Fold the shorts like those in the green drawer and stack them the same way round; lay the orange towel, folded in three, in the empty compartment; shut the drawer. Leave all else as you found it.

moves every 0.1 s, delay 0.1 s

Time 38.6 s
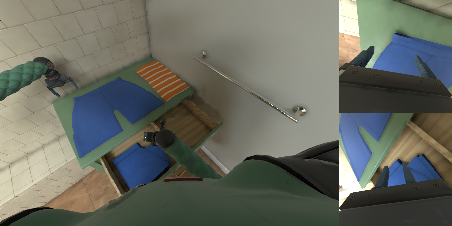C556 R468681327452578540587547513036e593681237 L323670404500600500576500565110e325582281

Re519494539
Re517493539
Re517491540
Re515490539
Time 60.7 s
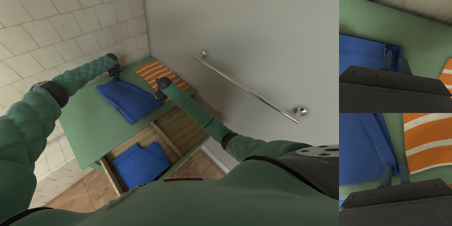C556 R482691403481596522576500566020e584666307 L388691463481596523576500565020e383597330

R509477505 L510476505
R508471501 L509470501
R508466498 L507464498e503486507
R506464496 L505463496
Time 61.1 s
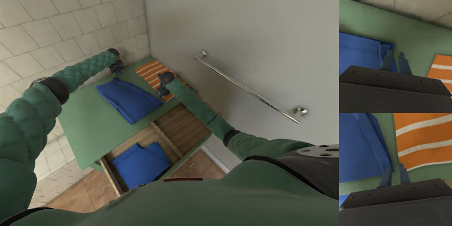C556 R486683405481596522575500566020e586663310 L392682465481596523576500565020e382594331

R503473496 L504473495
R501488498 L502488497
R501498499
L501499499
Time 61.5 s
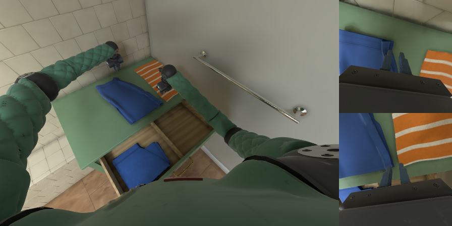C556 R488672405481596522576500566020e588661313 L394672465481595523576500565020e378588331

hold
hold
R500498498
R499498498
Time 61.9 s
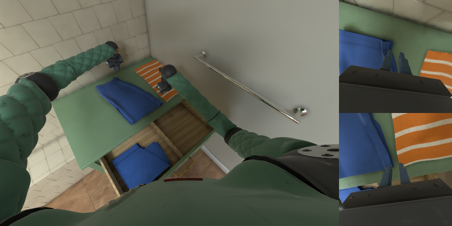C556 R488672405481596522576500566020e588661313 L394672464481596523576500565020e377588330

hold
hold
R499499499500500500510 L500499498500500500512
R493503497499500500500 L498502493
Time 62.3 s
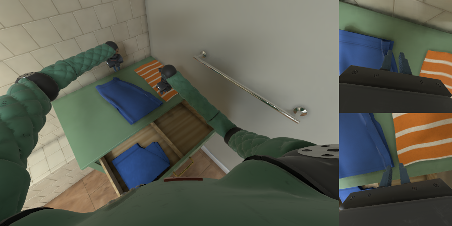C556 R488672405481596522576500566020e588661313 L394672464481596523576500565020e377588330

R486507495498500499500 L496507488
R480513494497500497500 L493513483
R477517494497500497500 L492518482
R480521495497500497500 L493521485
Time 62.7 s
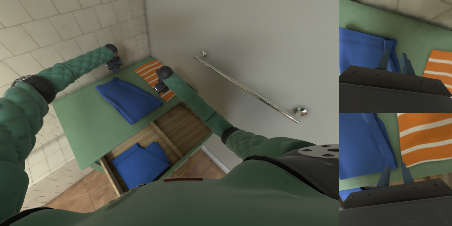C556 R482676403483597519575500566030e583662314 L392676460481596523576500565032e373590327

R486522497497500498500 L497522489
R490525499 L498523493e517513505
R493527500 L500524496
R496524500500500500500 L501520497
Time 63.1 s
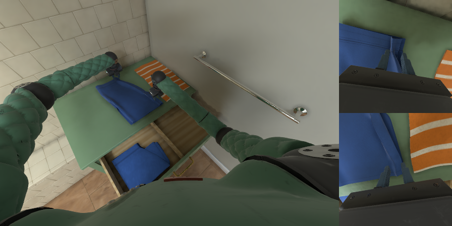C556 R476686402486598515576500565030e577663314 L390686456481596523576499565032e372595324

R498516500 L501515497
R499508500 L501506498
R500502499
R501499499 L500498499
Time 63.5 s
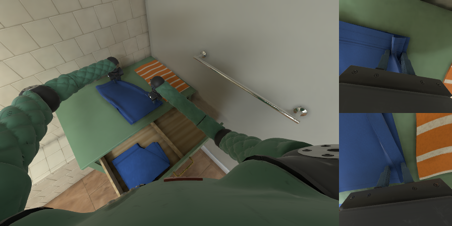C556 R474694403486598515576500566030e575665312 L390694455481596523576500565032e374598324

hold
L501498499
hold
R501499500
hold
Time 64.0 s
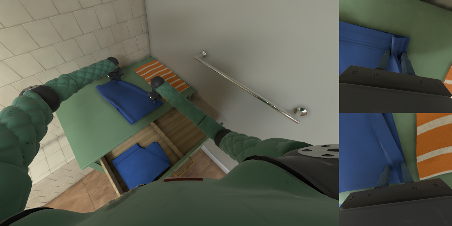C556 R474695403486598515576500566030e575665312 L390694455481596523576500565032e375599325

hold
R501499500500500500490 L501498499500500500490
R501499500500500500490 L501498499500500500490
R501499499500500500490 L501498499500500500490
R501499499501500500490
R501499499501500500490 L501497498500500500490
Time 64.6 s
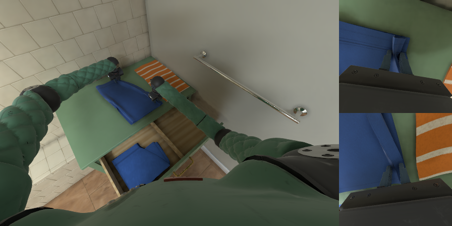C556 R474695403486598515576500566021e575665312 L390694455481596522576500565022e375599325

R501499499500500500490 L501497498500500500490
R501499499500500500495 L501498499500500500490
R501499499500500500495 L501498499500500500490
L501498499500500501494
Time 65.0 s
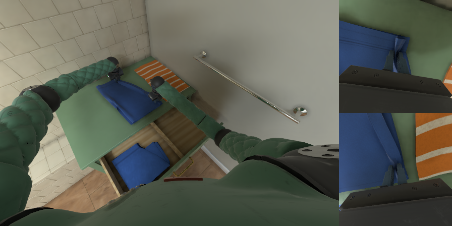C556 R474695403486598516576500566004e575665312 L390694455481596522576499565012e375599325

L500498499500500501495
hold
hold
hold
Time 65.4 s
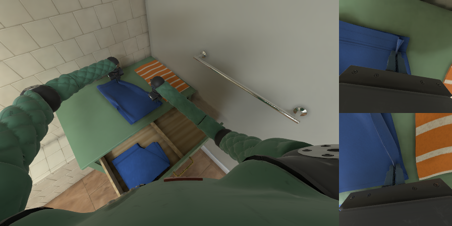C556 R474694403486598516576500566004e575665312 L390694455481596522576500565004e375599325

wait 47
R502498500498500503500 L502496499499500502500
R503495501496501506500 L503494500498500504500
R504494502495501508500 L505493502498500505500
R505494503494500510500 L506493503497500507500
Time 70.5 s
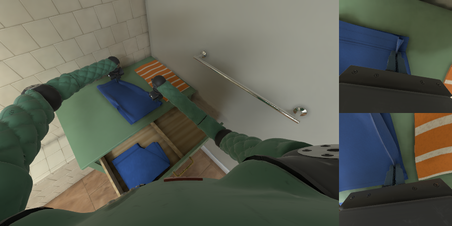C556 R475694403482598513576505565004e576665312 L390693456478595521576503565004e377598326

R506495503493500512500 L507494503496500508500
R507496504493501513500 L507496503496500508500
R507498504493501512500 L506499503496500507500
R507500504493500511500 L506500503496501507500
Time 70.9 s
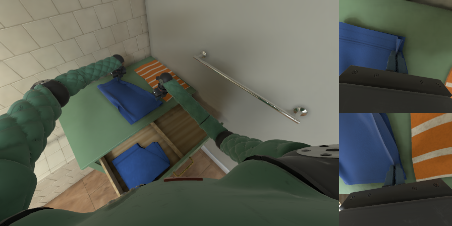C556 R477692405466594504574524563004e577666309 L392692457469594516575514565004e384596331

R505502503494500509500 L505500502497501506500
R504502502496501507500 L504499501498500504500
R502500501498500504500 L502498499
L501498498500500501500
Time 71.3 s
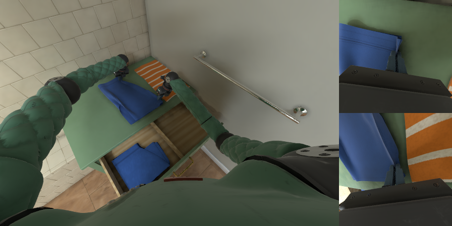C556 R479694407453588495569540560004e577667307 L394693459461591511574524563004e394597335

hold
hold
R501498499500501500516 L500498498500500500517
hold
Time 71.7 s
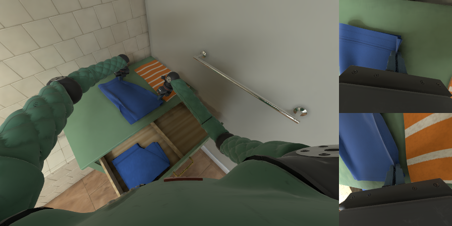C556 R479693407452588495569541560004e577667307 L395693459460591511574524563004e394597335

hold
hold
hold
R501499500 L501497499
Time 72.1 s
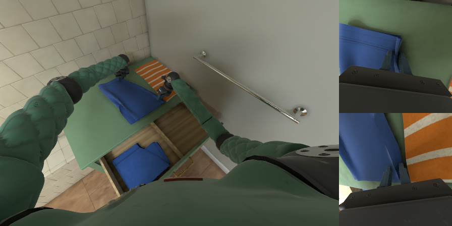C556 R479693407452588495569541559020e577667307 L394693459460591511574524563021e394597335

R502499501 L503497500
R504498503 L505497501
R507497505 L507496503
R509495506 L509494504
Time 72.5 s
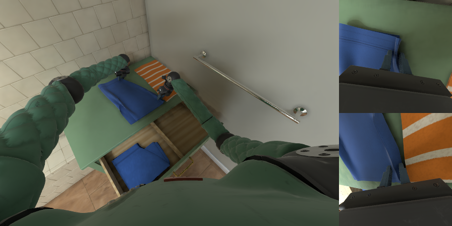C556 R480693408452588495569541559020e577667307 L396693460460591511573524563021e396597336

R509493506501499499500 L510491505
R509487506504499496500 L509486504502500497500
R509481505508500492500 L511479503504500494500
R509473501510501490500 L507472499505500493500e490490502
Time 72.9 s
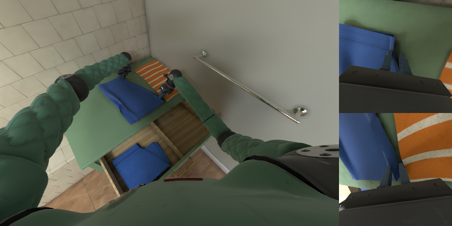C556 R483691411454589497570538561020e579665309 L399690463462592512574523563021e399596337

R506469496510501490500 L505469495504500492500
R504467493510500490500 L503466492504500492500
R504469492510500491500 L502468490504499493500
R502480494506500494500 L501480493502499495500
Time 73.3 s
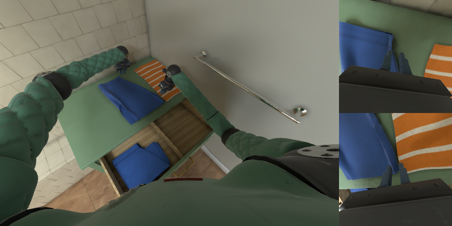C556 R487679410468594511575518564020e585662312 L402678462472594518576510565021e385590333

L501492497
hold
hold
hold
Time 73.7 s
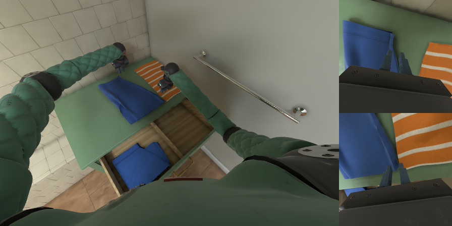C556 R488674409473595516575510565020e586661314 L403673461476595519575506565021e380588332

hold
R499497498 L499498497
R499497498 L498498497
hold
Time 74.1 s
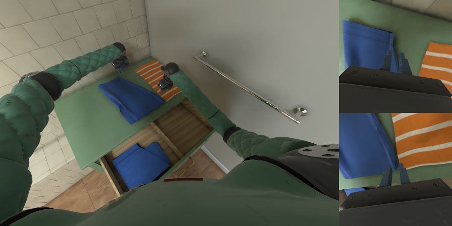C556 R487674409473595516575510565020e586661314 L403673461476595519575506565021e379588331

L500498498
R500499499
hold
R497502497500500498505 L495501500501500499505
R491510494500500495500 L485507503501500498500
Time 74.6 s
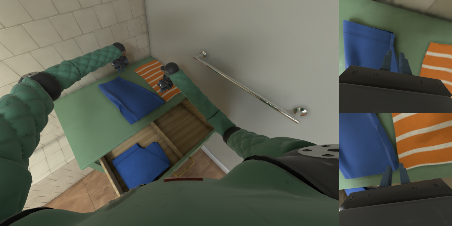C556 R487674409473595516575510565020e586661314 L402673461476595519575506565021e379589331

R488518493500500492500 L478514505502500497500
R489521494500500491497 L481517505502500497497
R493521496500500493500 L486518503502500498500
R497522497500500496500 L494520501501500498500
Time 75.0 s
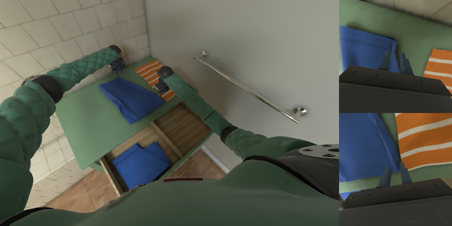C556 R483681407483597516576503565025e582661315 L395679463479595521576502566026e380592330

R501522498500500498500 L499521499501500499500e529512510
R502524499 L501524499
R501519499 L500519499
R500509499 L501510498
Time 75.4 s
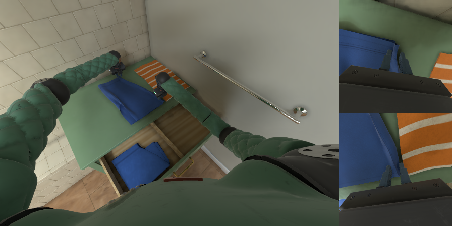C556 R483693407487598515576500565022e581663313 L393690464481596522576500565023e386597331

hold
hold
hold
hold
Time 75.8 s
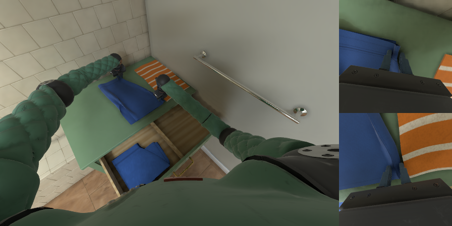C556 R483694406487598516576500565022e581663313 L393692464481596522576500565023e386598331

hold
R501499500 L502497499
hold
L501498499
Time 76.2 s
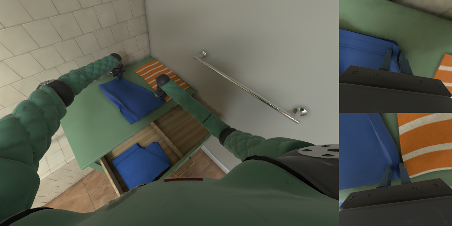C556 R483694407487598516576500565022e581663313 L394692464481596522576500565023e387598331

hold
hold
R500499499500500500478 L500497498500500500478
hold
hold
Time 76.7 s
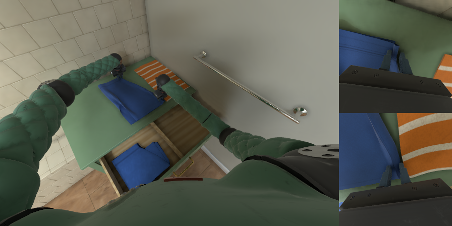C556 R483694407487598516576500565022e581663313 L394692464481596522576500565023e387598331

hold
hold
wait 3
R500495499501500501500 L500496498
R500491498502500502500 L500494497
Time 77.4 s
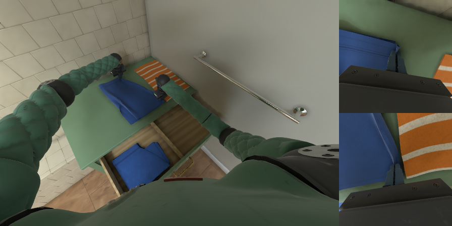C556 R483694407487598516576500565002e581663313 L394692464481596522576500565003e387598331

R498484496503500503500 L498489496499500499500
R495476494504499504500 L497484495
R491469491505499504500 L495480494499500499500
R488464489505500504500 L493479492499500499500
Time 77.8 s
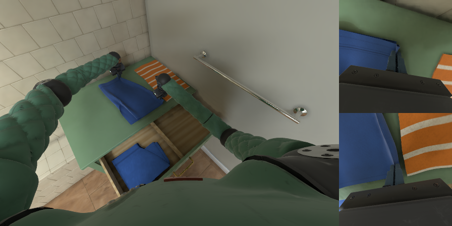C556 R481688405483596520576500565002e583663312 L393689463482596522576500565003e384596330

R484461485505501505500 L489476490499500499500
R481460482505500505500 L488476488499500499500
R479460480505500504500 L486476487499500499500e490491498
R476460479505500504500 L485476486498500499500
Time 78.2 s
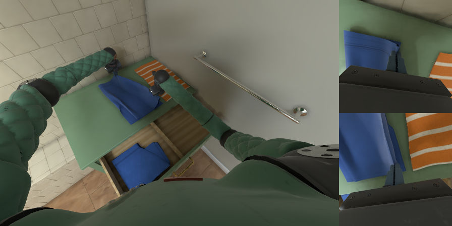C556 R475672400476593527576500565002e582664311 L389680460483596520576500565003e375593327

R475462478505500504500 L484477486
R474463476505500504500 L483478485499500499500
R473465475505500505500 L483479483499500499500
R471466473505500505500 L482479482499500499500
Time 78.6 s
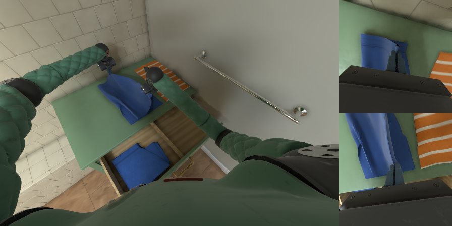C556 R463654389470589535576499565002e573665312 L381670453485597519576499565003e361587320

R471467473504500504500 L481480482
R470469472504499504500 L481480482499500499500e488494493
R470471472504499503500 L481482482498500499500e490493494
R469473471503500503500 L481483481e489494493
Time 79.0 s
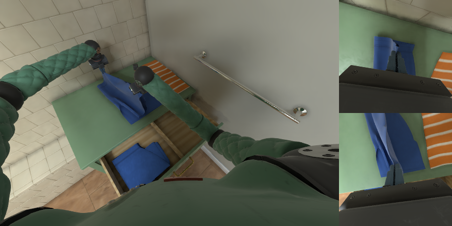C556 R450641378465584541576500565002e562666312 L373662446486597518576499565003e351583313

R468474471 L480485481499500499500e489497492
R468478470 L480486481499500499500e490498492
R469480470 L480487481e490497491
R470483472 L481489482498500499500
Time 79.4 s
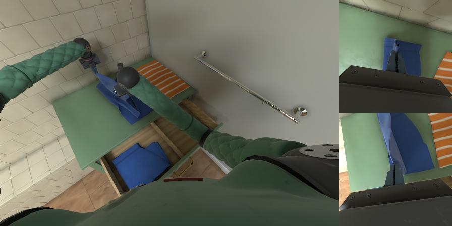C556 R438632367464583542576500565002e551665313 L365657439487598516576499565003e345581307

R475487476 L484491484
R480491480 L488494487
R486494485 L492496490499500500500
R491496490 L494497493
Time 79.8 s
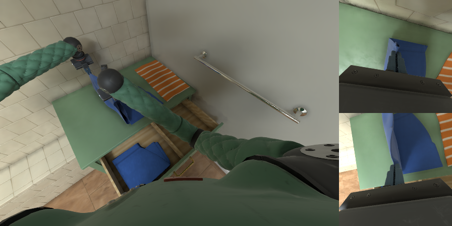C556 R426627357464583542576500565002e539664313 L358654433488598514576499565003e340579301

R496497494 L498497497
hold
hold
hold
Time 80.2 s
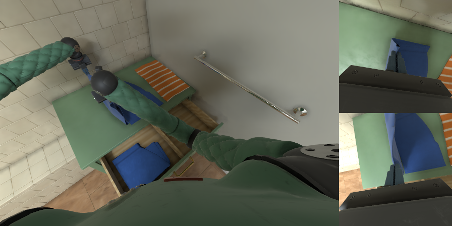C556 R423626355464583542576500565002e536664312 L356654431489598514576500565003e338579300

hold
hold
hold
hold
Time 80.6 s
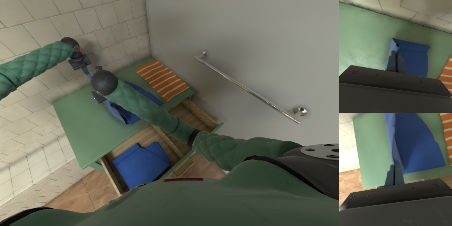C556 R423626355464583542576500565002e536664312 L356654431489598514576500565003e338579300

hold
hold
hold
hold
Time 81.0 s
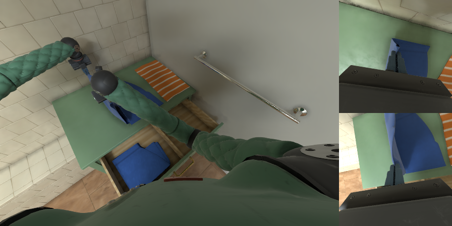C556 R423626355464583542576500565002e536664312 L356654431489598514576500565003e338579300

hold
hold
hold
hold
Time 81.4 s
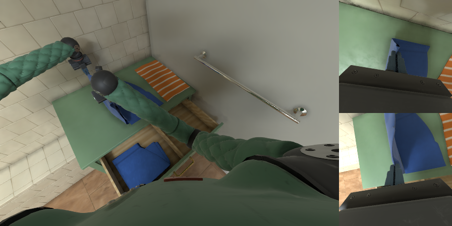C556 R423626355464583542576500565002e536664312 L356654431489598514576500565003e338579300

hold
hold
hold
hold
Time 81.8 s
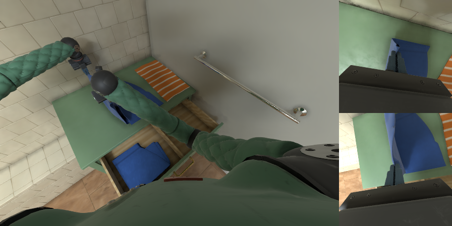C556 R423626355464583542576500565002e536664312 L356654431489598514576500565003e338579300

hold
hold
hold
hold
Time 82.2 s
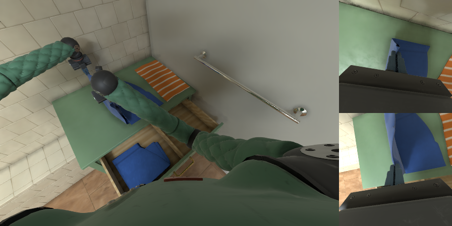C556 R423626355464583542576500565002e536664312 L356654431489598514576500565003e338579300

hold
hold
hold
hold
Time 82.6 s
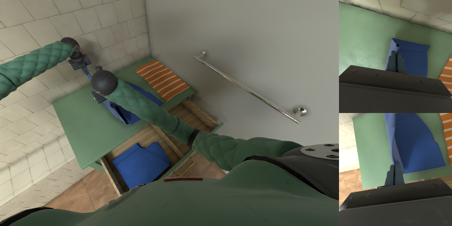C556 R423626355464583542576500565002e536664312 L356654431489598514576500565003e338579300

hold
hold
hold
hold
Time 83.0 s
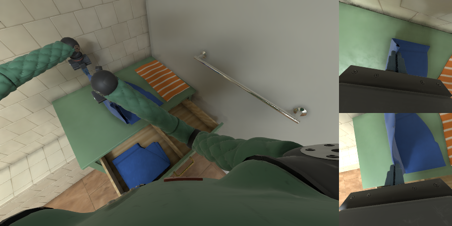C556 R423626355464583542576500565002e536664312 L356654431489598514576500565003e338579300

hold
hold
R502499500
R503499501499500501500 L502498500500500501500
R505499504499500502500 L504498502
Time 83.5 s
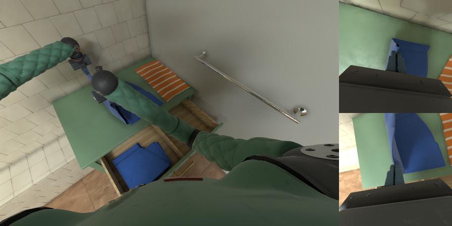C556 R424627355463583542576500565002e536664312 L356654431488598514576500565003e338579300

R511501508498500503500 L507499505500500503500
R516504511497500504500 L510501507500499504500
R521507515497500504500 L514503509499499504500
R525510519497500504500 L516504511499500503500
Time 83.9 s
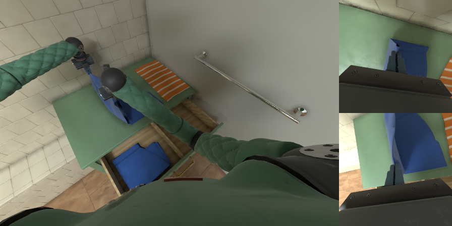C556 R430629360460583539576507565002e542666310 L359656435484598513575504566003e342579305

R527513521497500504500 L517506513500501504500
R529517522497500504500 L517509514500500504500
R529519523497500504500 L519510514500500504500e529506526
R529521523496500503500 L519510513500500504500
